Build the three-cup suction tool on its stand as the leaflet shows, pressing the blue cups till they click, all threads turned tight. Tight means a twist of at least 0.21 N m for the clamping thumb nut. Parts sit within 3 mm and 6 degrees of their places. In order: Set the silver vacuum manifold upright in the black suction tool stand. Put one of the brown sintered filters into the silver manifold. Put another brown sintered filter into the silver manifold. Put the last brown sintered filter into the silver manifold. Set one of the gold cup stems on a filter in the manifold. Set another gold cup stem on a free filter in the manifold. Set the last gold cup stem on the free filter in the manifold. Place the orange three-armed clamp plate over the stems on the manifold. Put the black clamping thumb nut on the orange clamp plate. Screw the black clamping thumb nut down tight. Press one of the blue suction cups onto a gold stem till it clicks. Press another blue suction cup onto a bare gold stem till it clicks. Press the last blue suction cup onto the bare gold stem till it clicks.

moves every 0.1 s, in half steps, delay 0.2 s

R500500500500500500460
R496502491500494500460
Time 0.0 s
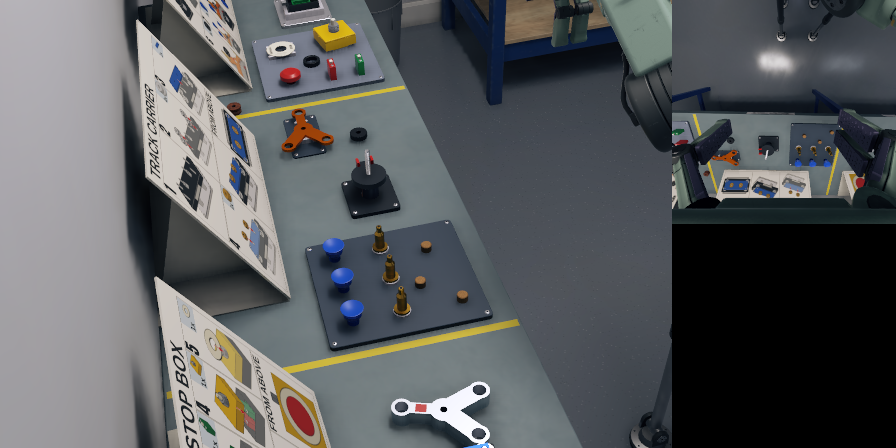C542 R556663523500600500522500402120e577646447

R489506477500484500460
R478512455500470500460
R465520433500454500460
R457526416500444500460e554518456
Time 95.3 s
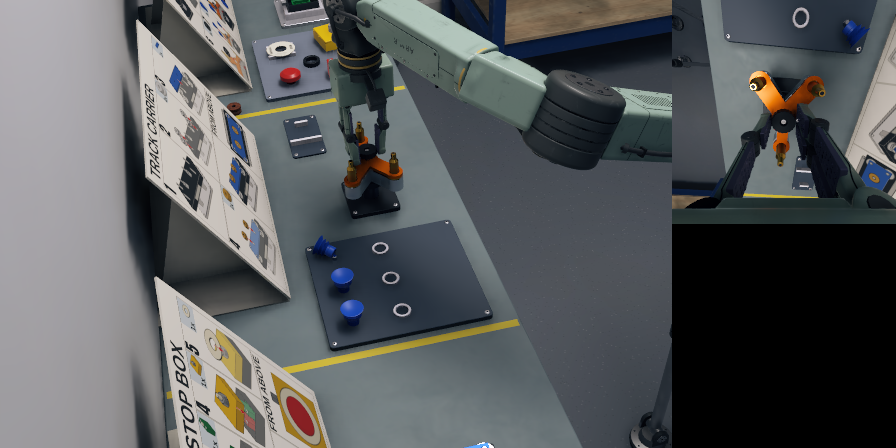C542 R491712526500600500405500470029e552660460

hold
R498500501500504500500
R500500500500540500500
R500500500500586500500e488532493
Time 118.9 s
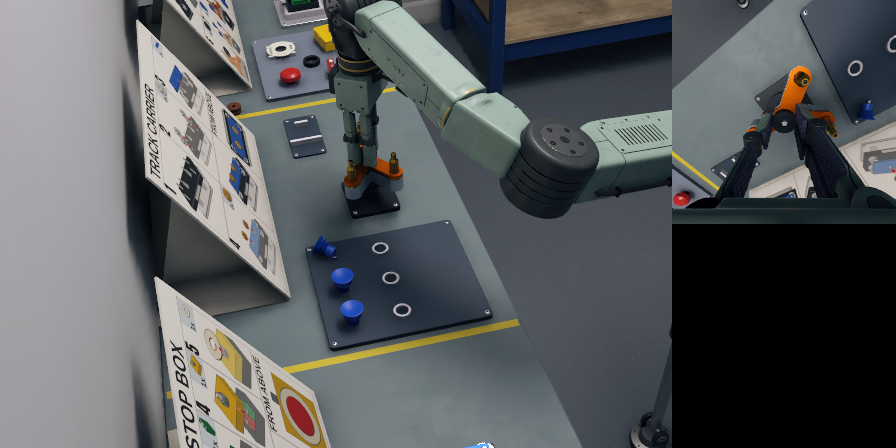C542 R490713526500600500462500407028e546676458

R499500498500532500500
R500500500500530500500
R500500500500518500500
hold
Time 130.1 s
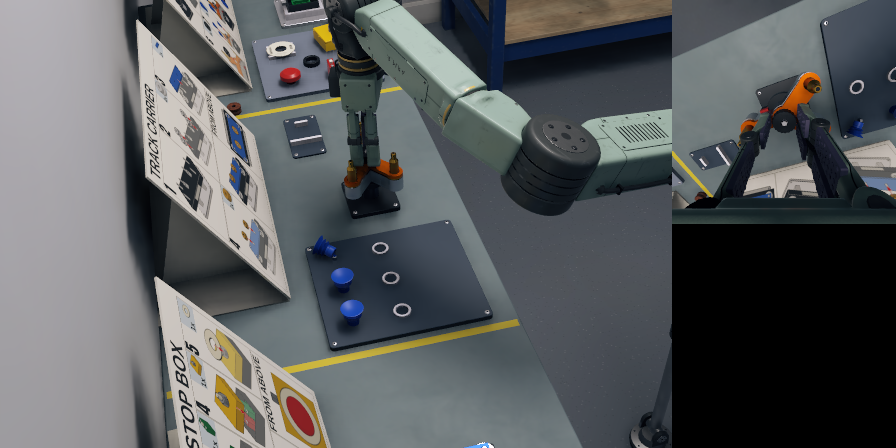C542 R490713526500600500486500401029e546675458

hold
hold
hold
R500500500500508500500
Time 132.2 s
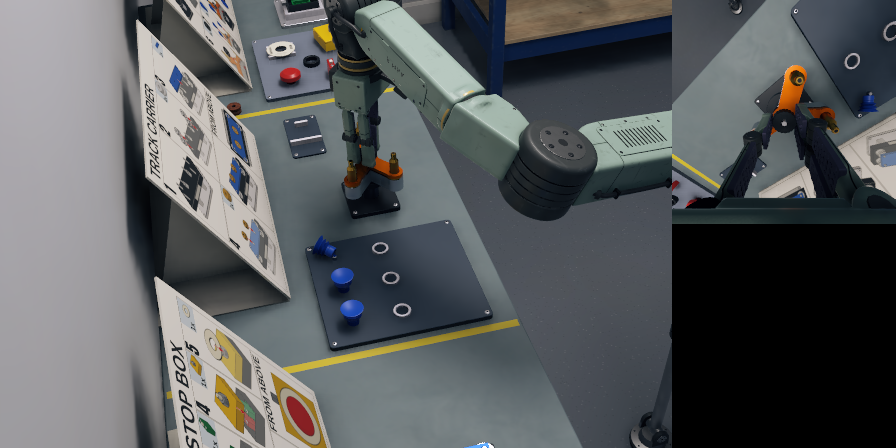C542 R491713526500600500448500415028e545677459

hold
hold
R500502500500500500510
R500502500500500500508
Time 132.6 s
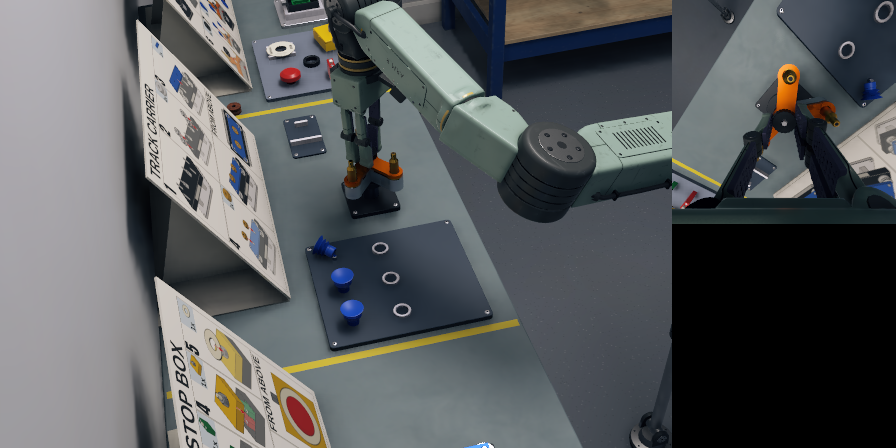C542 R491713526500600500440500420028e545678459

hold
hold
R500500500500496500500
R500500500500474500500
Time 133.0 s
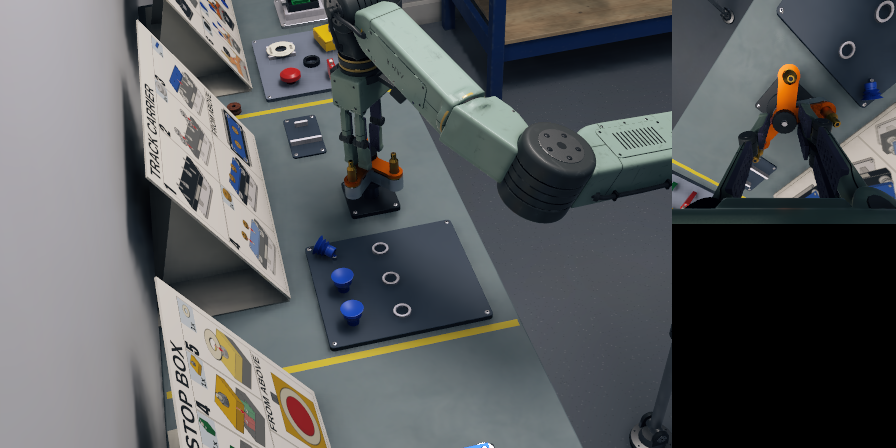C542 R491714526500600500440500420036e545678458

R500500500500448500500
R500498500500436500500
R500498500500440500464e508482498
R500500500500464500500
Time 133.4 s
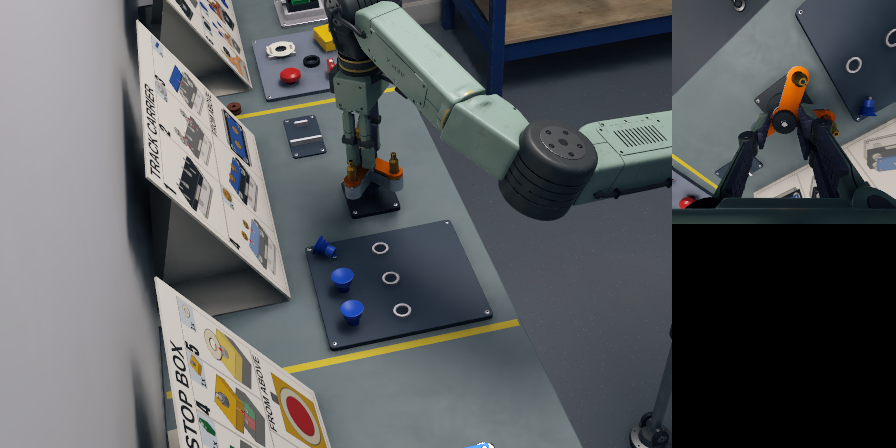C542 R491713526500600500469500405036e546676458

R500500500500486500500
hold
hold
hold
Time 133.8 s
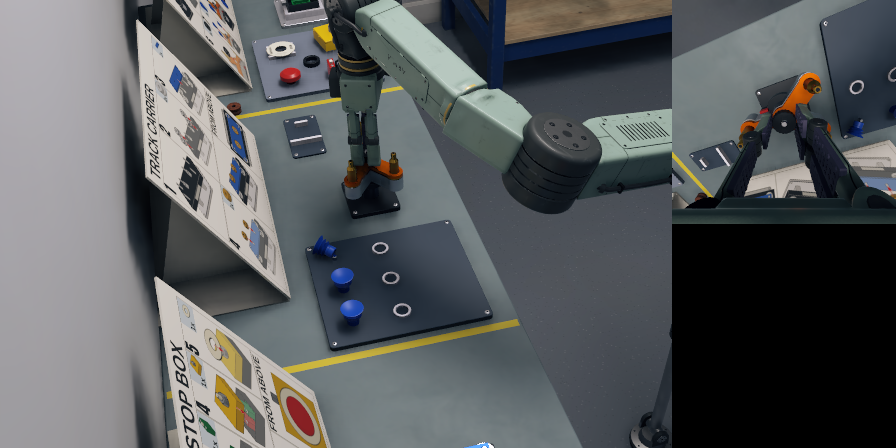C542 R491713526500600500486500401028e546674458

R500500500500504500500
R500500500500514500500
R500500500500526500500
R500500500500532500500
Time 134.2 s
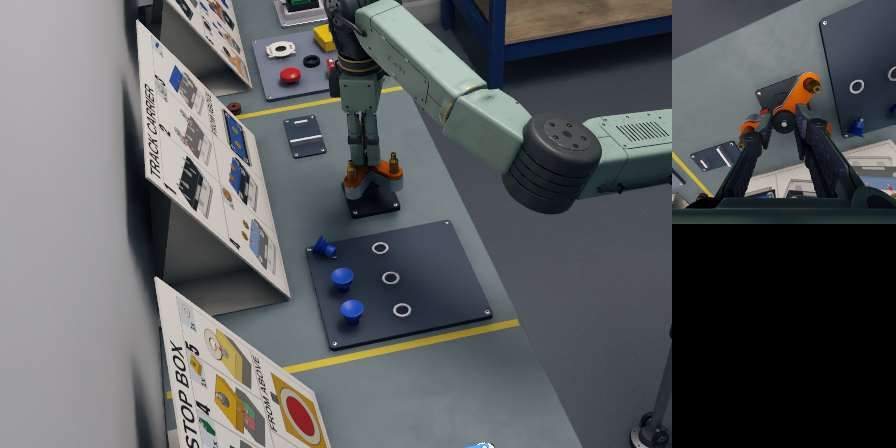C542 R491713526500600500481500402028e546675458

R498500501500530500500
R498500501500520500500
hold
hold
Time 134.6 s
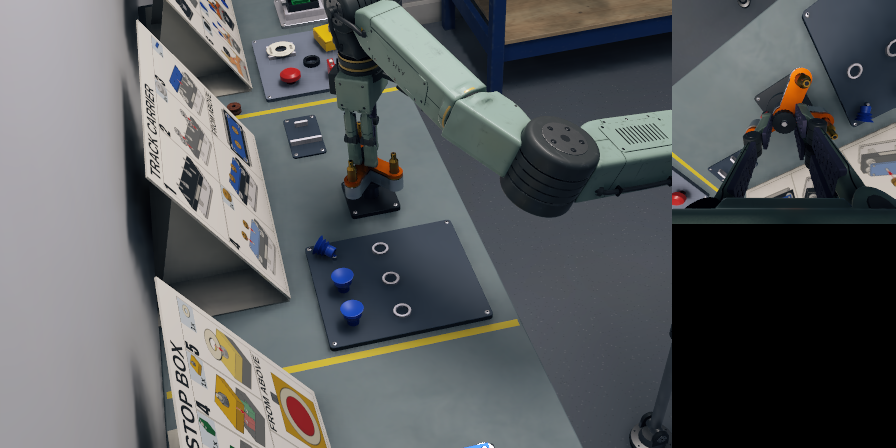C542 R491713526500600500462500408028e546676459

R500500500500514500500
R500500500500528500500
R498500501500532500500
R498500501500530500500
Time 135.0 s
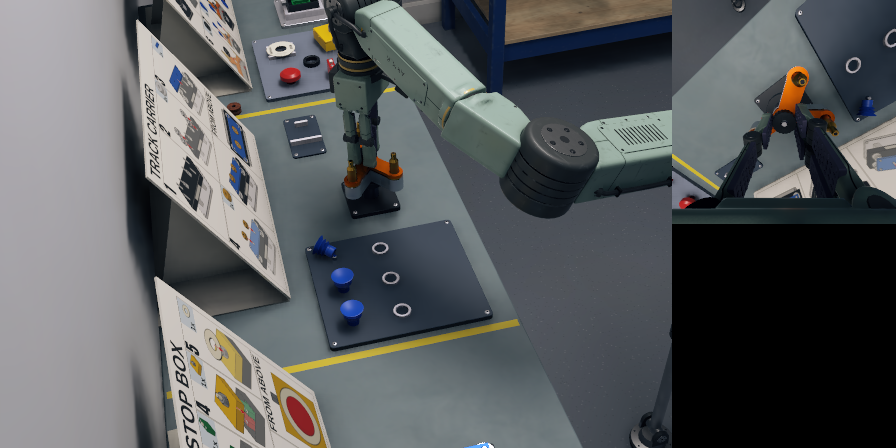C542 R491713526500600500452500412028e546676459

R498500501503520501500
hold
R498500501500500500500
hold
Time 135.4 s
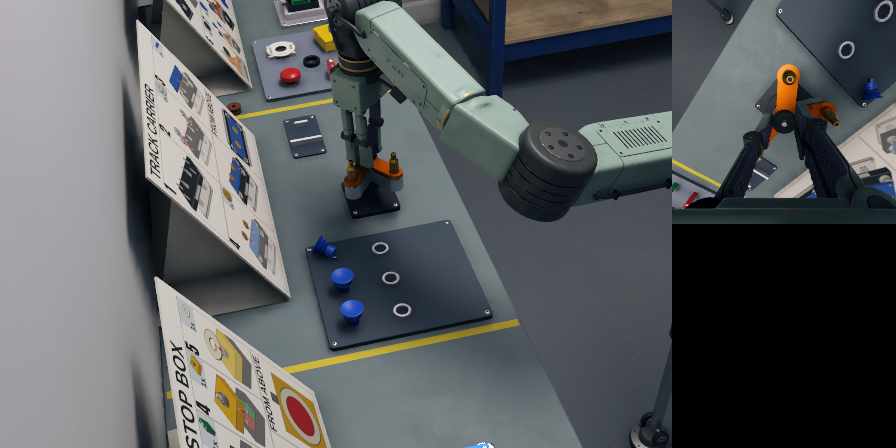C542 R491713526500600500439500421028e545677458

R498500501500498500510
R498500501500498500508
hold
hold
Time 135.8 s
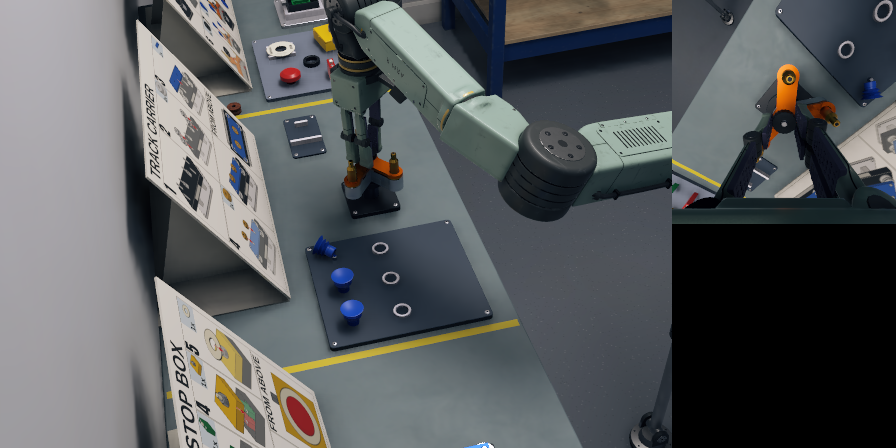C542 R490713526500600500440500420032e545677459

R502500499500496500500
R502500499500472500500
R500500500501446502500
R500500500501434502500
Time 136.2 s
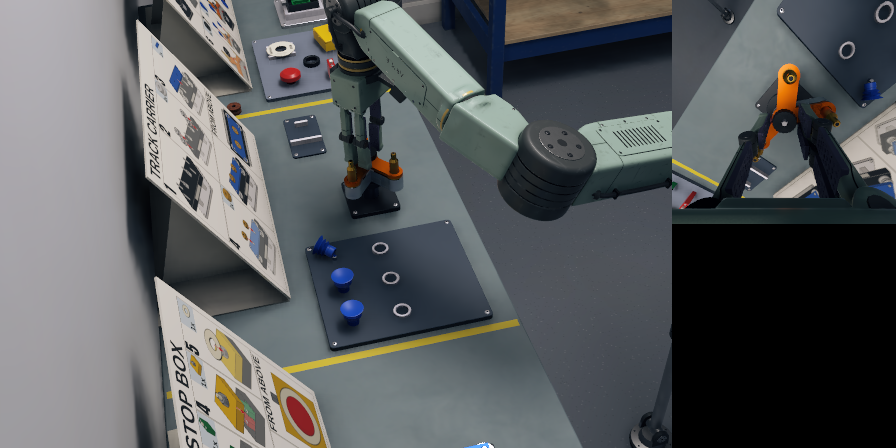C542 R491713526500600500447500415036e546677459

R502500499500436500464
R500500500502462499500
R499500498
R499500498500498500500
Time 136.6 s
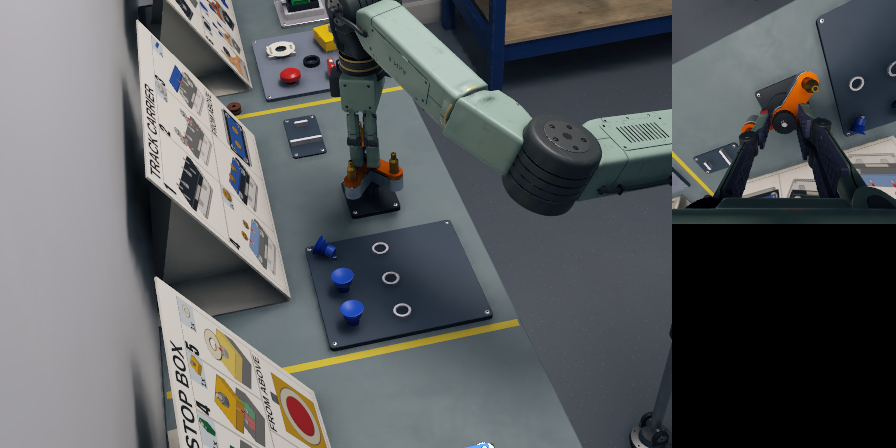C542 R491713526500600500485500401029e547675458

hold
hold
R500500500500502500500
R500500500500514500500
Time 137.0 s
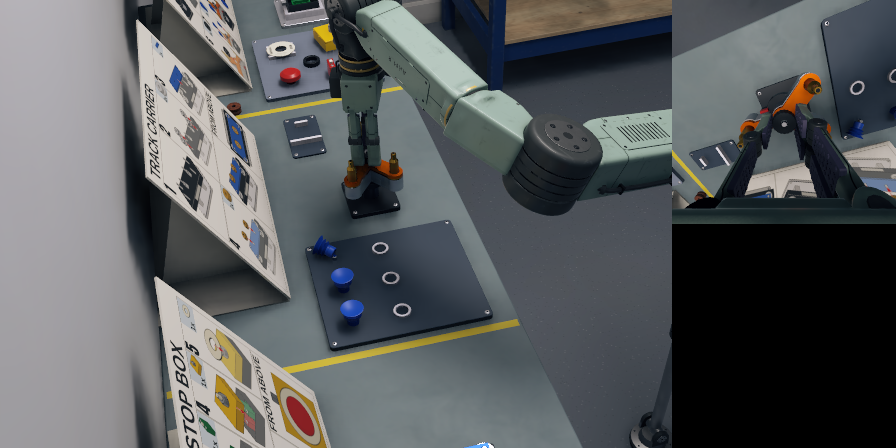C542 R491713526500600500486500401028e547675458

R500500500500528500500
R499500498500532500500
R499500498500530500500
R500500500500520500500
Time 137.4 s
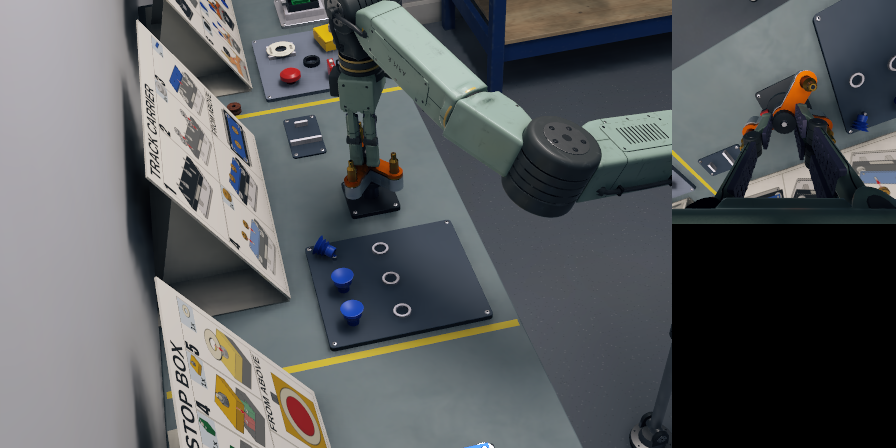C542 R491713526500600500471500404028e546676458

hold
hold
R500500500500514500500
R500500500500528500500
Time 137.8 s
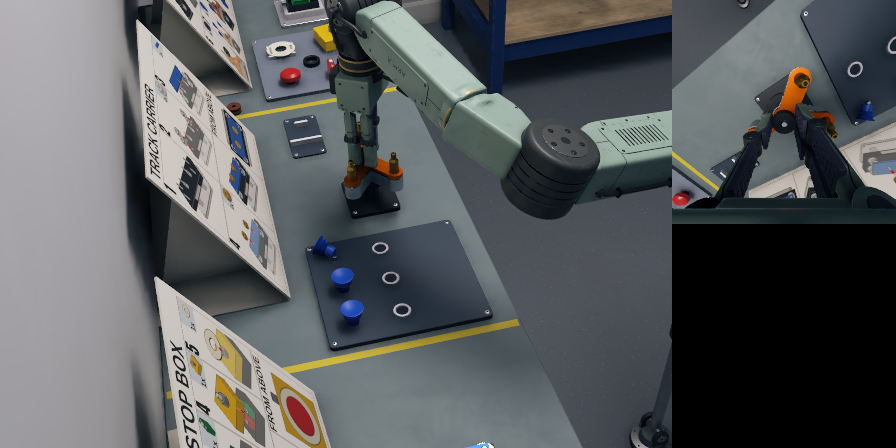C542 R491713526500600500463500407028e546676458

R500500500500534500500
R500500500500532500500
R500500500500520500500
hold
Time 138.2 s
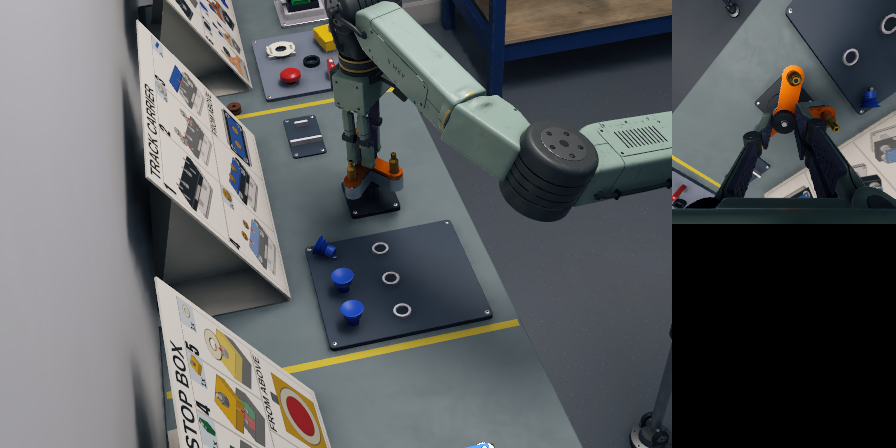C542 R491713525500600500444500417028e546677458

hold
R500500500500502500510
R500500500500502500508
hold
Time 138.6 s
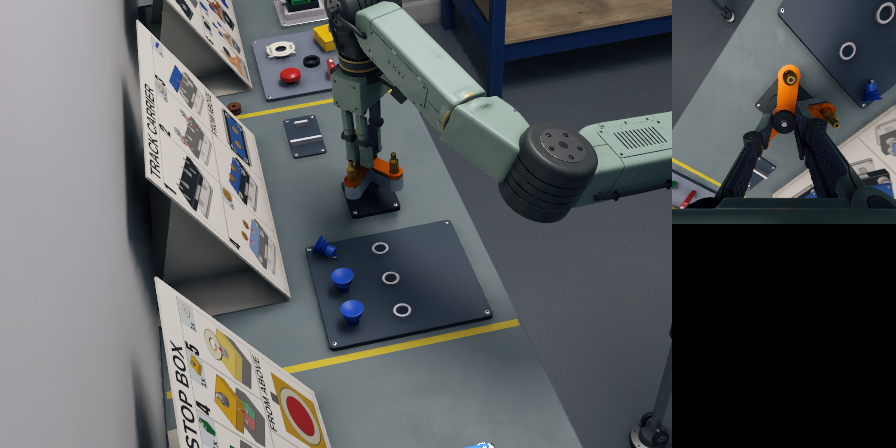C542 R491713525500600500441500419029e546677458

hold
R500500500500496500500
R500500500500472500500
R500500500500448500500
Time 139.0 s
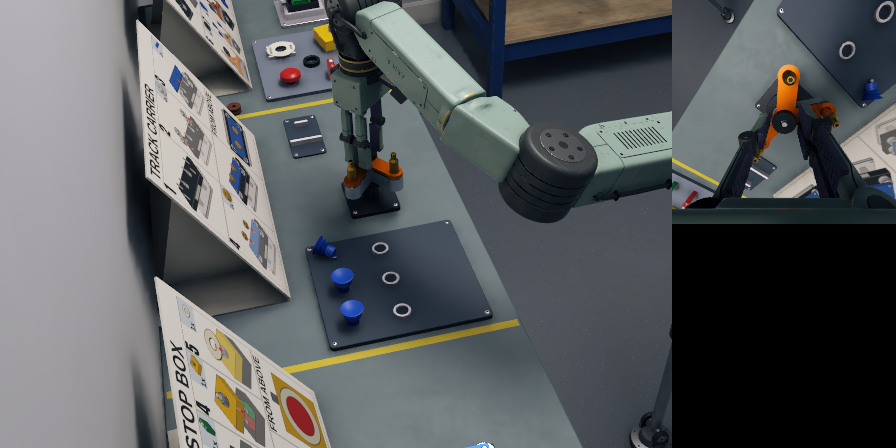C542 R491713526500600500441500419036e546677458

R500500500500438500500
R500500500500440500464
R500500500500464500500
R500500500500486500500
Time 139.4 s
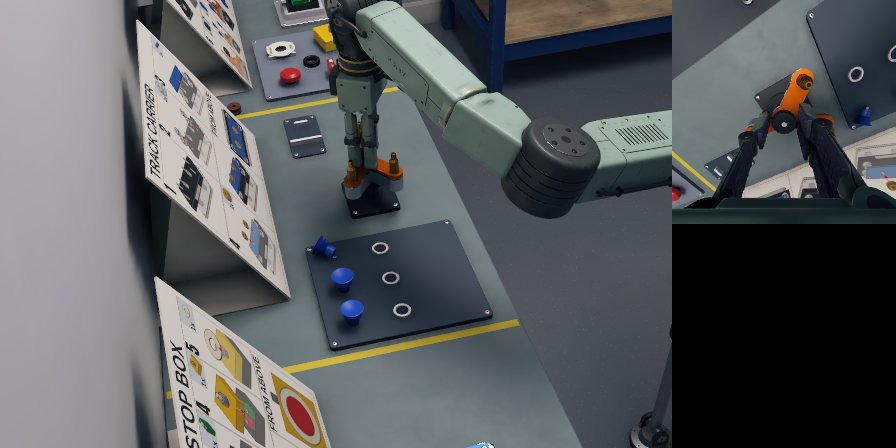C542 R491714526500600500479500402036e546675458

hold
hold
hold
R499500498500504500500
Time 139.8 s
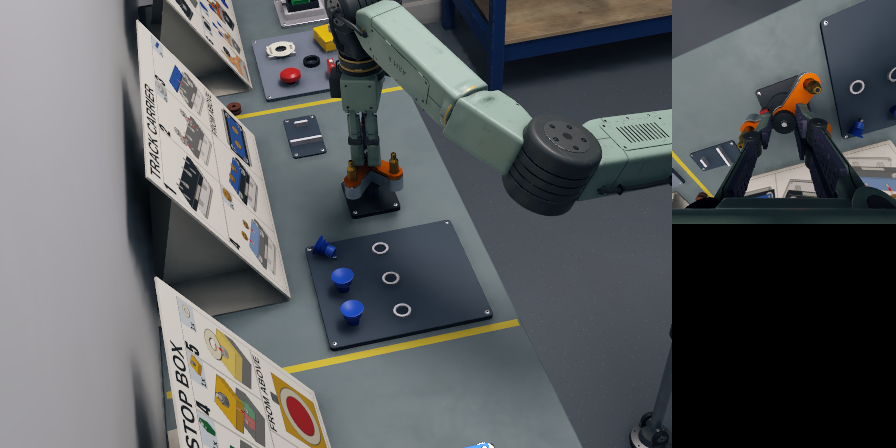C542 R491714526500600500485500401028e546675458

R499500498500514500500
R499500498500526500500
R500500500500534500500
R500500500500534500500
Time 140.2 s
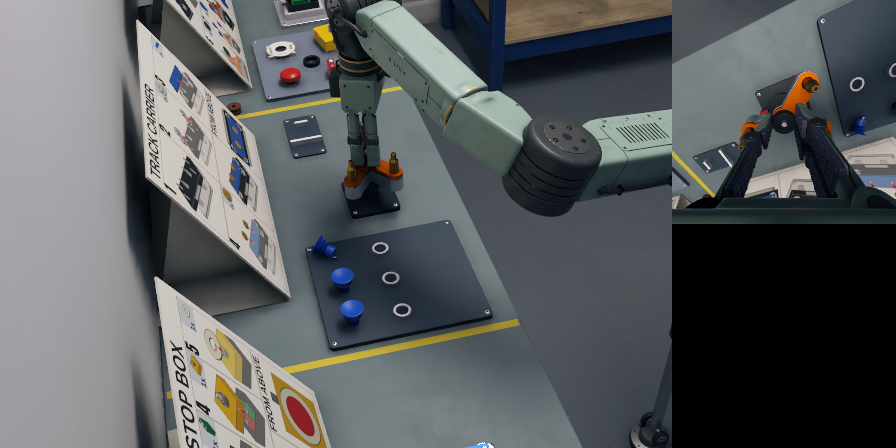C542 R491714526500600500476500403028e546675458

R500500500500522500500
hold
hold
R500500500500516500500
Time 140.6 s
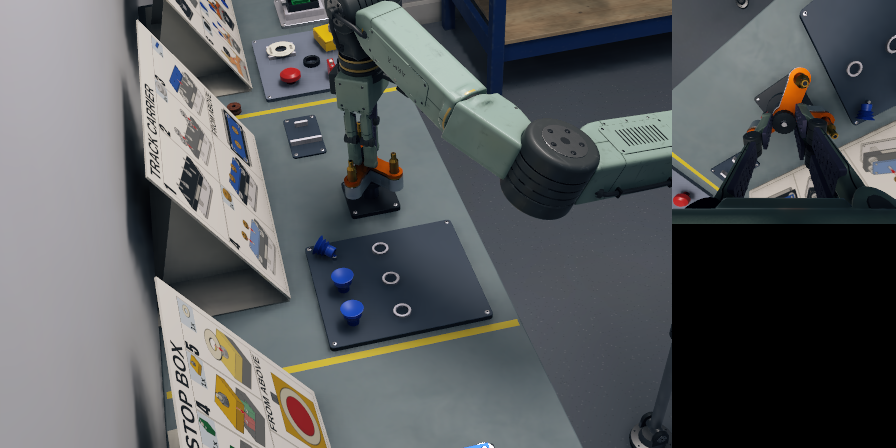C542 R491714526500600500462500408028e546676458

R500500500500530500500
R500500500500534500500
R500500500500532500500
R500500500500522500500
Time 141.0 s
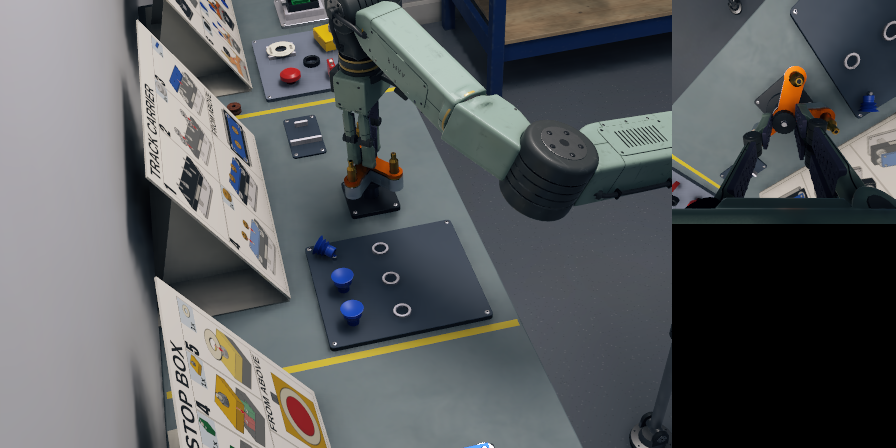C542 R491714525500600500447500415028e546677458

hold
hold
R500500500500502500510
R500500500500502500509
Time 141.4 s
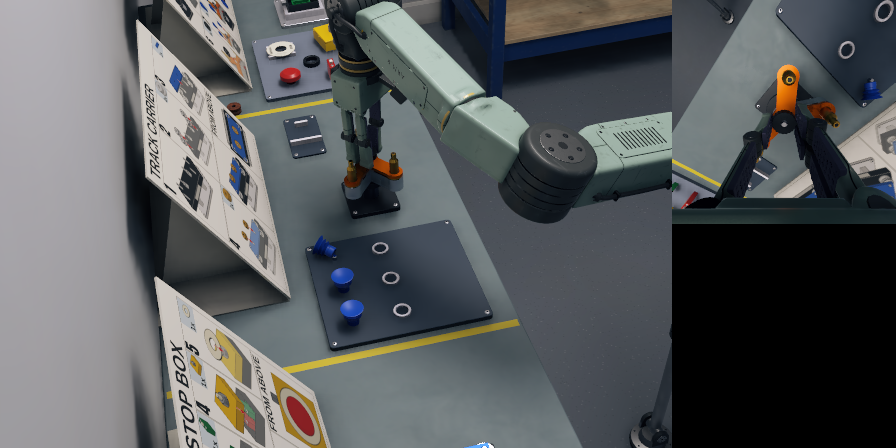C542 R491714525500600500440500420028e545678458

hold
R500500500500500500500
R500496500500500500509
R500480500
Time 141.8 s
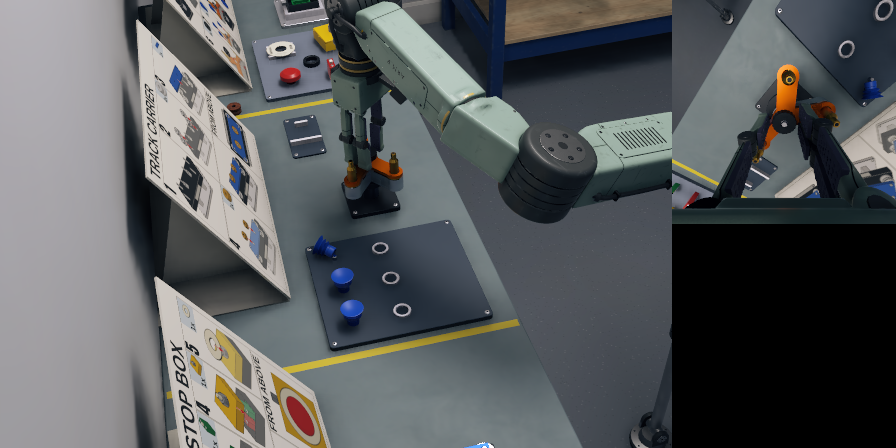C542 R491714525500600500439500421037e545678458

R500462500500498500500
R500448496500494500500
R498442487500490500500
R491452464500480500500
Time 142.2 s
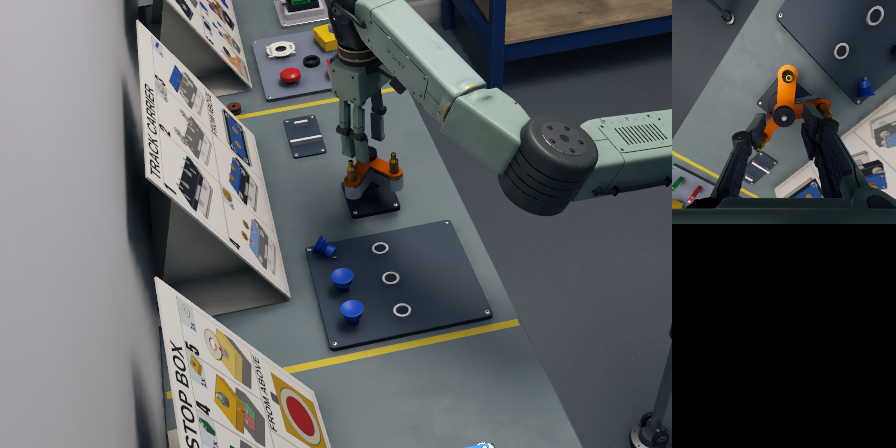C542 R491705525500600500442500419046e546674460

R487476437500470500500
R482500413500462500500
R478516401500458500500
R478528395500454500500
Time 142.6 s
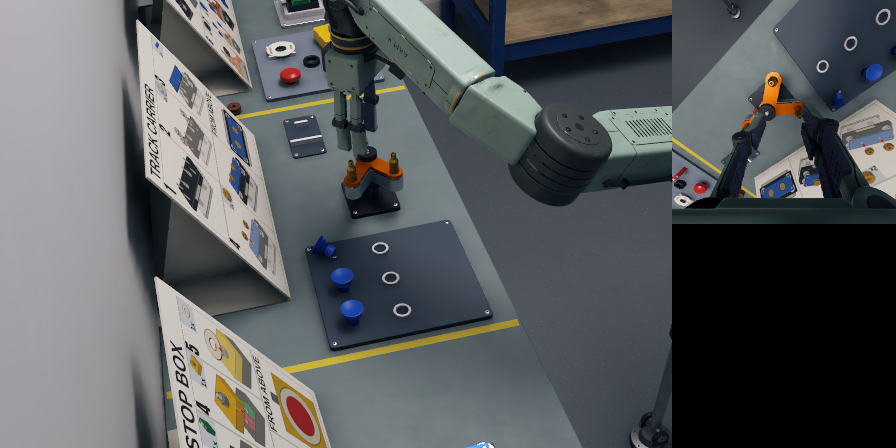C542 R488700513500600500458500409046e550671455

R479534397500454500500
R479540403500456500500
R480546405499456498500
R480550409498458501500e528502471
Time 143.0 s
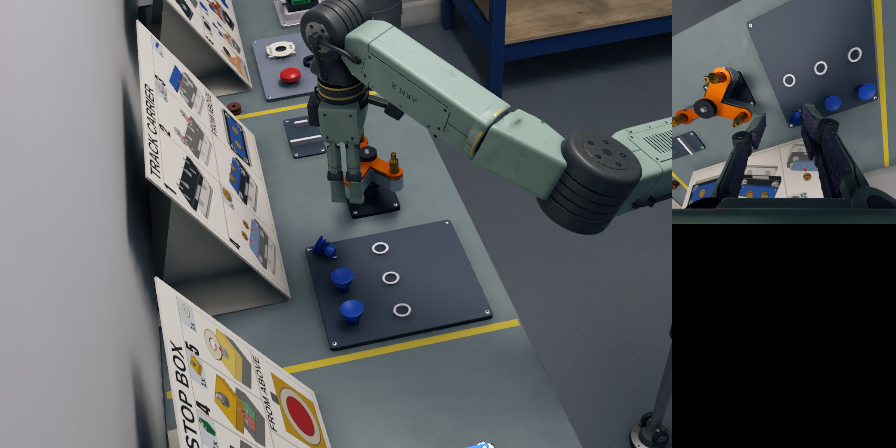C542 R483707491500600501491501400046e556675446

R484550421498460501500e528494475
R488544444498468501500e518502482
R492536466500478500500e510508488
R496520487
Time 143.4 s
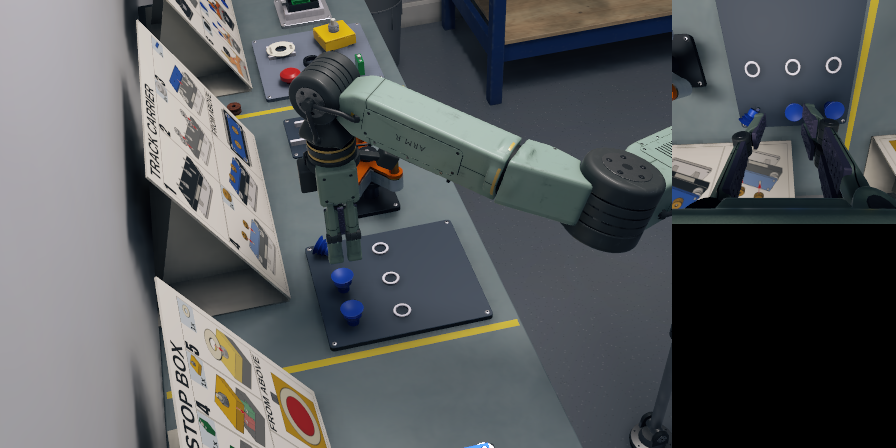C542 R480718474500600500520500402046e561676440

hold
hold
hold
hold
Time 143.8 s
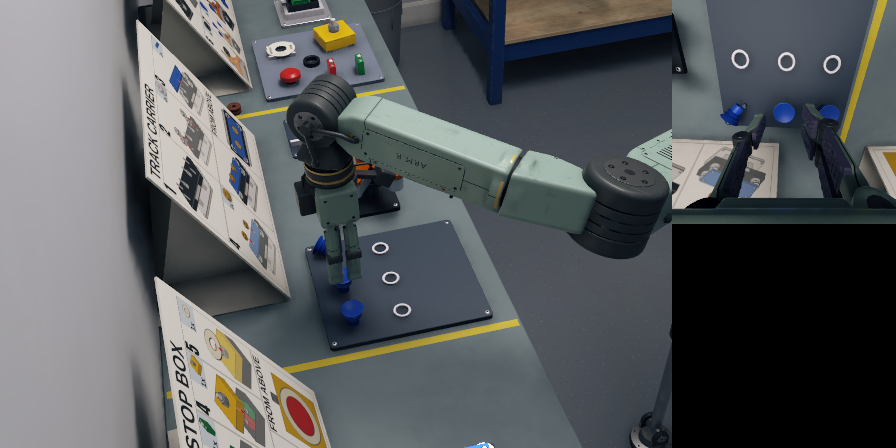C542 R479720472500600500524500403046e562677440

R500518500500500500494
R502534499
R502540499
R500534500
R500520500
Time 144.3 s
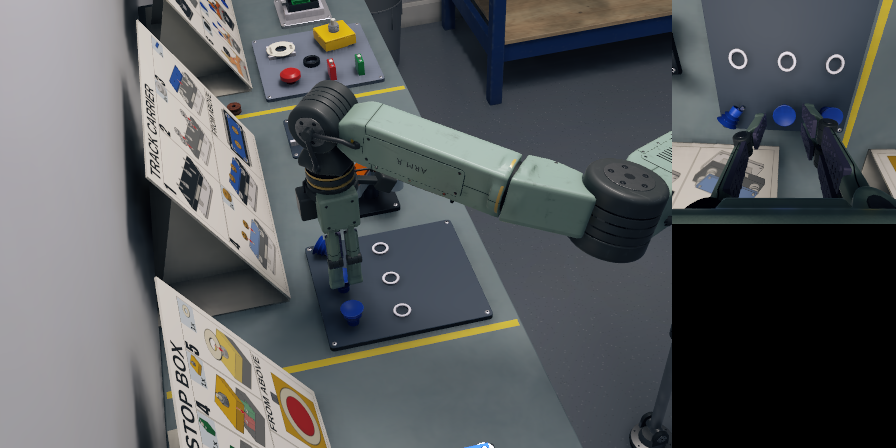C542 R480725472500600500524500403040e562679439

hold
R500500500
R500500500500500500460
hold
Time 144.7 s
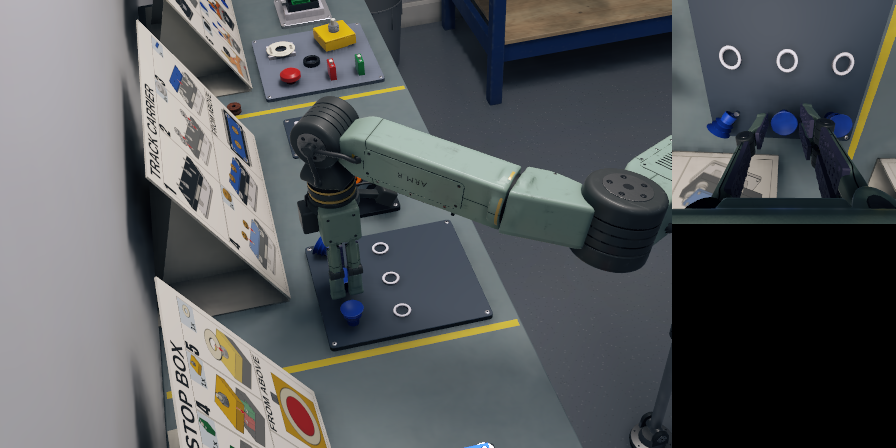C542 R480729472500600500524500403040e562680438

hold
hold
hold
hold
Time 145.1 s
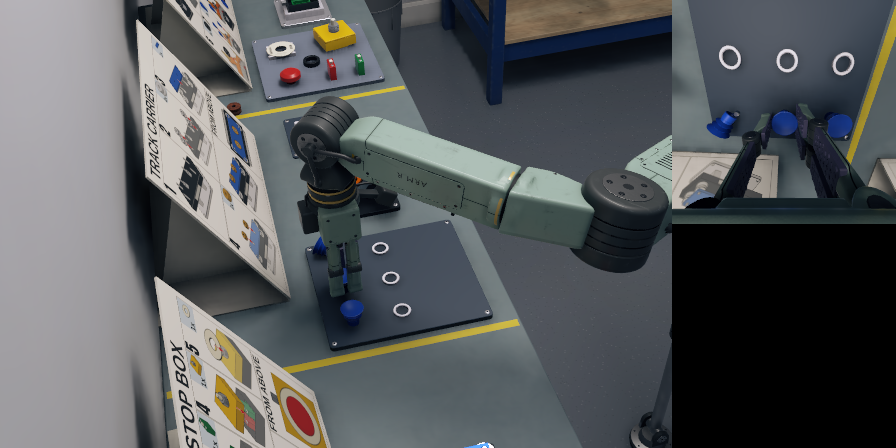C542 R480729472500600500524500403029e562680438

hold
hold
R501488502
R500474504
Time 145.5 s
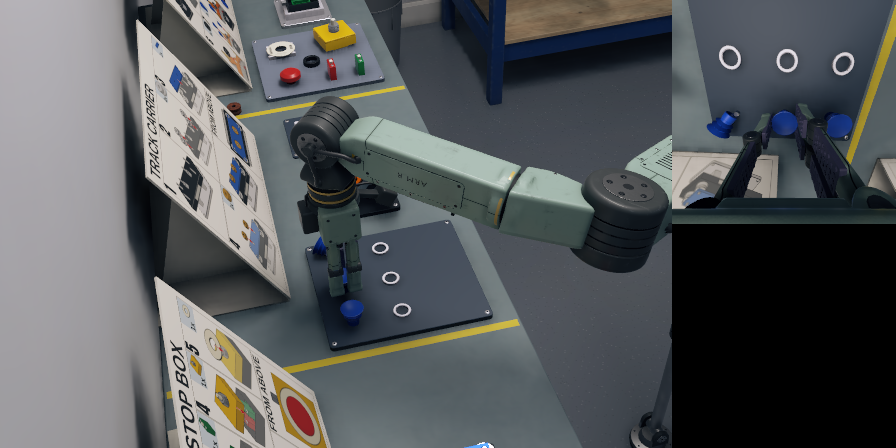C542 R480729472500600500524500403029e562680438

R502462517
R504456531
R508444552
R509434569
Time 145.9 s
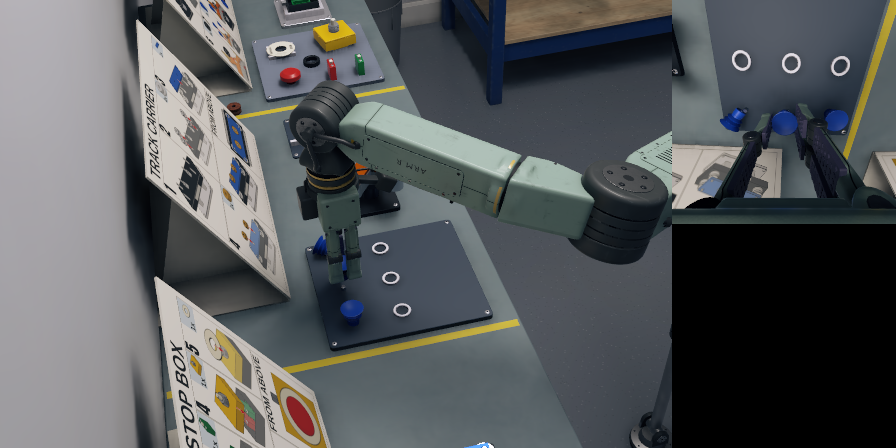C542 R480721476500600500524500403029e561677440

R509432578
R509434587500500500500
R511442590
R512446592
